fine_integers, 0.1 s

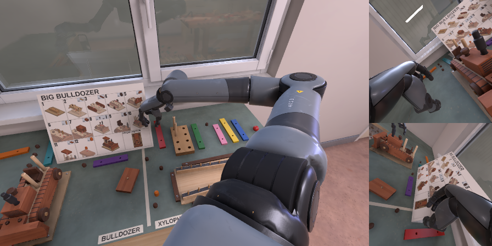R 493 -446 160, 2 0 -100, 93 36 2, 24, tips 17 26 123, 25 67 125, 6 67 125, -13 40 66. L 742 123 126, 24 -24 -94, -68 65 -34, 35, tips 17 -11 123, 27 -81 125, 6 -44 75, -13 -41 67. Base. Head -58 42. Camera 95 -71 638, 39 -63 -67, -85 -53 0
49297,-44625,15978,17688,25715,219,2399,1684,2641,12335,2532,6682,12458,560,6698,12474,-1309,3996,6615,74192,12280,12601,-11747,27329,-4787,3472,1721,-1090,12320,2661,-8058,12495,560,-4366,7453,-1313,-4062,6692,0,0,0,-10110,7319

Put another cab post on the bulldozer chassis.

46998,-49628,15401,18505,25226,62,2437,1690,2619,12338,2495,6690,12456,560,6744,12472,-1324,4003,6586,74188,12261,12617,-11749,27318,-4770,3509,1681,-1035,12324,2620,-8020,12495,560,-4327,7488,-1315,-4061,6702,-1,-20,1,-10108,7319
